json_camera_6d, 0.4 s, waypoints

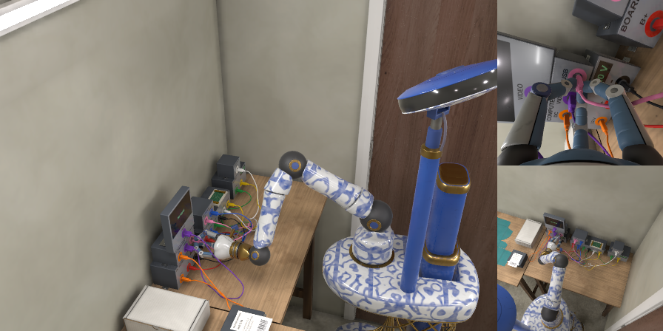R -184 278 1870, -88 -10 46, 5 95 31, 4, tips 0 -13 146, 5 6 143, -6 7 144. Base. Camera 2189, -4 -84 -54
{"arm": {"position": [-0.184, 0.278, 1.870], "rotation": [0.471, -0.293, 0.832, 0.052, 0.951, 0.306], "gripper": 0.004, "thumb": [0.000, -0.013, 0.146], "index": [0.005, 0.006, 0.143], "middle": [-0.006, 0.007, 0.144]}, "base": [0.000, 0.000, 0.000]}

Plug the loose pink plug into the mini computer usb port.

{"arm": {"position": [-0.192, 0.276, 1.874], "rotation": [0.474, -0.292, 0.830, 0.052, 0.951, 0.305], "gripper": 0.032, "thumb": [0.000, 0.018, 0.125], "index": [-0.024, -0.014, 0.115], "middle": [0.024, -0.014, 0.114]}, "base": [0.000, 0.000, 0.000]}
